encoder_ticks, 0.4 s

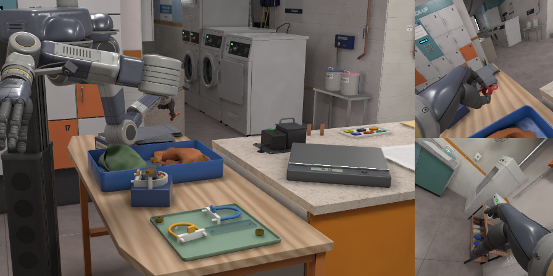R joints 37 90 76 123 -43 -85 -75, 82 -628 424, 0 -34 -94, 14 -93 34, 96, tips 15 -12 123, 21 106 124, 4 106 125, -13 107 122, -28 104 102. L joints 30 14 32 96 -38 -52 52, 286 674 208, 20 44 -87, 26 -89 -39, 10, tips 14 -31 125, 15 -66 125, 7 -45 63, -10 -43 57, -22 -42 51. Torso joints 706. Base. Camera 451 -1596 699, 0 97 -26, 100 1 1
2464,3074,2908,3447,1554,1076,1190,96,15,-12,123,21,106,124,4,106,125,-13,107,122,-28,104,102,2391,2209,2407,3135,1621,1456,2638,10,14,-31,125,15,-66,125,7,-45,63,-10,-43,57,-22,-42,51,706,0,0,2048

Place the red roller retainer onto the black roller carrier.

2464,3074,2908,3447,1554,1076,1190,96,15,-12,123,21,106,124,4,106,125,-13,107,122,-28,104,102,2576,2390,2471,3030,1648,1302,2391,0,15,-39,123,16,-57,123,7,-45,64,-10,-43,56,-22,-42,51,706,0,0,2048
